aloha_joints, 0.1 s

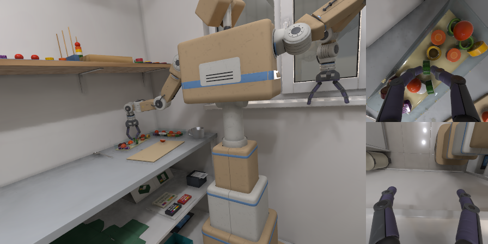R joints -31 129 13 138 -50 6 66, 248 -381 227, 0 0 -100, 0 100 0, 126, tips 0 -74 146, 0 74 147. L joints 2 37 100 57 19 -85 30, -12 774 45, 9 15 -99, 85 -53 0, 12, tips 0 14 146, 0 -15 147. Torso joints 656. Base. Camera -919 -366 381, 79 59 -18, 57 -81 -12
[0.036, 0.644, 1.743, 0.999, 0.331, -1.491, 0.528, 0.09, 0.000, 0.014, 0.146, 0.000, -0.015, 0.147, -0.543, 2.254, 0.231, 2.415, -0.875, 0.096, 1.151, 1.00, 0.000, -0.074, 0.146, 0.000, 0.074, 0.147, 0.656, 0.000, 0.000, 0.000]

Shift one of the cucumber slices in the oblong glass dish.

[0.033, 0.624, 1.770, 1.032, 0.257, -1.523, 0.427, 0.00, 0.000, 0.009, 0.145, 0.000, -0.008, 0.145, -0.543, 2.254, 0.231, 2.415, -0.875, 0.096, 1.151, 1.00, 0.000, -0.074, 0.146, 0.000, 0.074, 0.147, 0.656, 0.000, 0.000, 0.000]
